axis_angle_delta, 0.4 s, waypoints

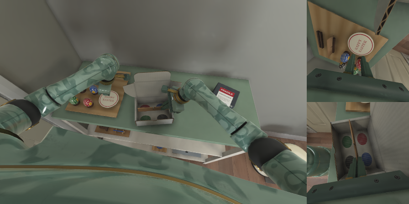R 405 50 70, -7 51 -86, 94 33 12, 2. L 394 341 120, 4 35 -93, -96 -24 -14, 18. Base. Head 15 60. Camera 91 18 664, 48 13 -87, 26 -97 0

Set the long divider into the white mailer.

right position: 0.2 0.0 -2.3; rotation: -0.11 -0.55 -0.83 0.2; gripper: 0.4
left position: 8.6 4.9 -1.4; rotation: 0.71 0.58 -0.40 11.1
base: 0.0 0.0 0.0
